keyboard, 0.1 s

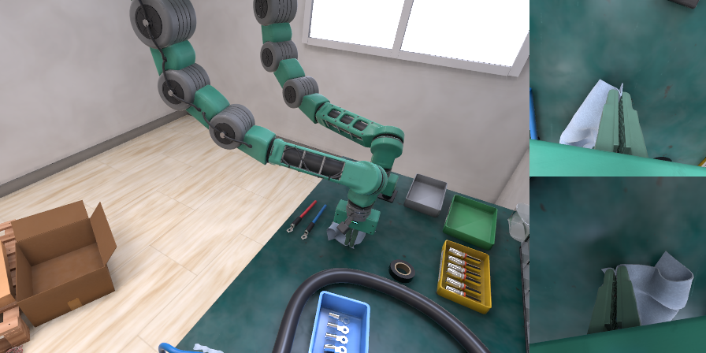R 269 674 621, 0 100 0, -90 0 44, 3. L 356 639 751, 0 100 0, 84 0 -54, 3. Base. Camera 1439, 2 57 82, 100 -3 0

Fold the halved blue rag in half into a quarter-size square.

R> z2 L> z2
